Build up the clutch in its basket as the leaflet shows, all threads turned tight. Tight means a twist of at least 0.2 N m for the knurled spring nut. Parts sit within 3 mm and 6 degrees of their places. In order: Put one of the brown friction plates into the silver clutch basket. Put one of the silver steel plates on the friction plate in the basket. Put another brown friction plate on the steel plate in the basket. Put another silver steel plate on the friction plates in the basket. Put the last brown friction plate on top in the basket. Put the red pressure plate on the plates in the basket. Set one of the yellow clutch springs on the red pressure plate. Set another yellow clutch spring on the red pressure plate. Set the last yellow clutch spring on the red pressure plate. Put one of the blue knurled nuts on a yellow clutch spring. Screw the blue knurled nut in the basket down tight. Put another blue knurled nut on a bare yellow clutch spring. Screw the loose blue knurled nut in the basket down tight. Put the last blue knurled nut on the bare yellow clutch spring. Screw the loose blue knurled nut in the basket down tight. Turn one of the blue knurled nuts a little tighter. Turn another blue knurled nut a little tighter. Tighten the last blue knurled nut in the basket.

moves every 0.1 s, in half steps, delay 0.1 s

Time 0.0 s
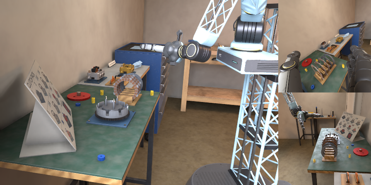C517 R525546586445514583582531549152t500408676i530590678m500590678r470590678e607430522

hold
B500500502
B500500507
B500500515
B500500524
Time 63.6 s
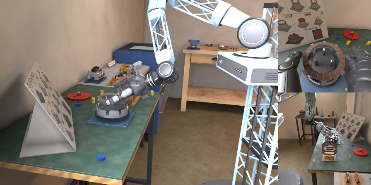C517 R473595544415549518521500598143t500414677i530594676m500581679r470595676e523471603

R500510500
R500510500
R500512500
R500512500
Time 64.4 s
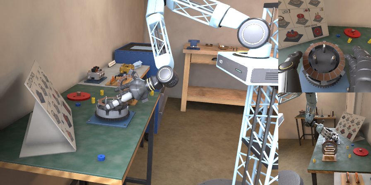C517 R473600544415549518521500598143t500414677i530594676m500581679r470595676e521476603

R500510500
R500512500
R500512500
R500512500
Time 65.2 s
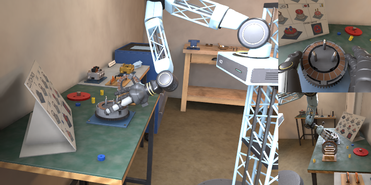C517 R473605544415549518521500598143t500414677i530594676m500581679r470595676e519480602

R500500500
hold
hold
hold
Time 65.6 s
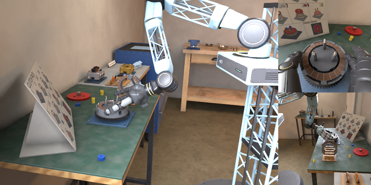C517 R473605544415549518521500598143t500414677i530594676m500581679r470595676e519480602

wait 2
Rm500478504
Rt500507502m500490502
Rt500499500m500500501
Rm500501500
Rt500499500
hold
Rt500499500m500501500
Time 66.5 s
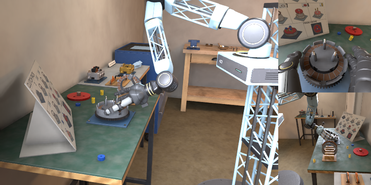C517 R473605544415549518521500598147t500412676i530594676m500583679r470595676e519480602

Rt500496500i500504498m500506500r500504498
Rt500495500i500515492m500508500r500515492
Rt500497500i500517491m500505500r500520488
Ri500520487m500501500r500519488
Ri500516489r500515489
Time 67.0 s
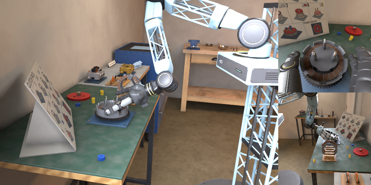C517 R473605544415549518521500598152t500407676i530609669m500591678r470611667e519480602

Ri500511492
Ri500507495r500506495
Rr500504497
hold
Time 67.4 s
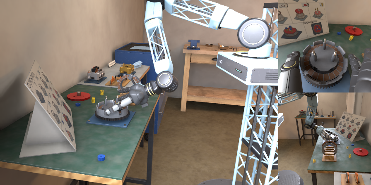C517 R473605544415549518521500598152t500408676i530624658m500590679r470624658e519480602

R510480498i500501499
R522450496497502500500i500502498
R526416501490504499500
R519394509477508498500
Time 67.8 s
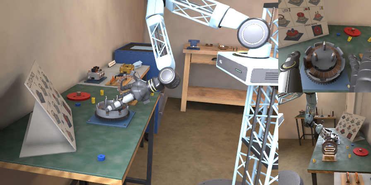C517 R476596543415549518522503597152t500408676i530623659m500590679r470625657e523472604

R507392525470510497500i500503497
R499402537469510496500e601404579
R491416546471508496500
R487428553471508496500
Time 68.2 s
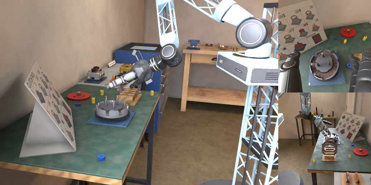C517 R477576550417555513530523593152t500408676i530622659m500590679r470625657e542452618

R485438559470508495500
R485446565471508493500e614434559
R484452575470508492500e615422530
R485456580468508490500e613410502
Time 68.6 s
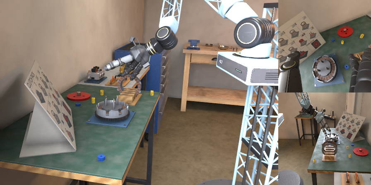C517 R474564563421560506537540584152t500408676i530622659m500590679r470625657e565437629

R488462591465510488500e611412489
R492468602462512485500e605426487
R499478609461512484500e595452502
R505488609461512481500e584480526
